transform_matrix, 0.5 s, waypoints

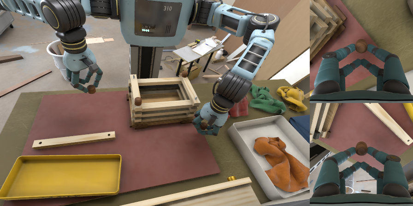R 385 -283 182, -1 1 -100, 61 -79 -1, 20, tips 18 -17 131, 19 18 131, -19 4 127, -19 -7 127. L 548 128 83, 0 0 -100, 65 76 0, 20, tips 18 18 131, 19 -18 131, -19 -6 127, -19 5 127. Base. Camera 790 -162 551, -62 20 -76, 17 98 12
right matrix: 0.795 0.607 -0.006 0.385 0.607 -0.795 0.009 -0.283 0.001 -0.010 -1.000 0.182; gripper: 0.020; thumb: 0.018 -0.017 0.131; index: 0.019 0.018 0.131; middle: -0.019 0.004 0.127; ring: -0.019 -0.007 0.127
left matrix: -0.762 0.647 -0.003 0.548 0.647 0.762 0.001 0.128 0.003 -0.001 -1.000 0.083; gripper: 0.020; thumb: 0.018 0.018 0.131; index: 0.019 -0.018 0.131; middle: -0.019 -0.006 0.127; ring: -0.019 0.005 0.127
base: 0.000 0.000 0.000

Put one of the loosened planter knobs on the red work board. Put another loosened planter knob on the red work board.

right matrix: 0.882 -0.472 -0.004 0.421 -0.472 -0.882 0.000 -0.378 -0.004 0.002 -1.000 0.091; gripper: 0.005; thumb: 0.019 -0.002 0.124; index: 0.019 -0.007 0.119; middle: -0.019 -0.008 0.120; ring: -0.019 0.006 0.120
left matrix: -0.763 0.646 0.002 0.547 0.646 0.763 0.000 0.128 -0.001 0.001 -1.000 0.033; gripper: 0.005; thumb: 0.018 0.001 0.124; index: 0.019 0.006 0.120; middle: -0.019 0.005 0.121; ring: -0.019 -0.006 0.121
